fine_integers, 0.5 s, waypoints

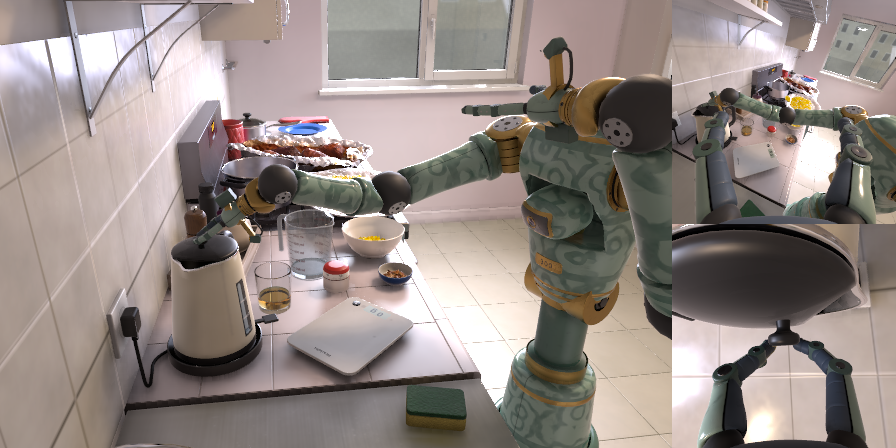R 651 -279 1164, 73 -39 -56, 47 88 0, 13, tips 0 -12 96, 0 12 96. L 368 120 1434, -7 -100 -7, -99 5 16, 83, tips 0 50 96, 0 -49 97. Camera 826 558 1531, -44 -81 -39, -88 47 -1
65094,-27863,116413,5279,21161,-2830,1295,0,-1183,9596,0,1203,9647,36848,12015,143366,12902,-11718,10107,8320,0,4966,9636,0,-4936,9670

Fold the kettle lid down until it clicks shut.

64869,-27877,115612,5316,21333,-2803,532,0,-1196,9549,0,1064,9599,36814,12025,143369,12902,-11729,10112,8320,0,4966,9636,0,-4936,9670
